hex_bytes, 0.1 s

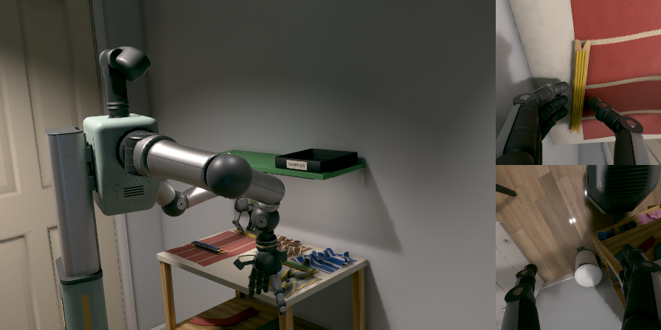R 22 623 1340, 0 100 0, -41 0 91, 126, tips 0 -75 145, 23 74 147, 0 74 147, -23 74 147. L -48 669 2144, 0 100 0, -83 0 -55, 31, tips 0 25 145, 23 -24 146, 0 -24 146, -23 -24 147. Base. Camera 701, -1 18 98, 100 6 0

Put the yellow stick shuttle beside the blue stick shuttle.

8008008008008008000008008008008008008008008008008008008008017FA828800800800C0C800800800800800800800800800800800800800800800
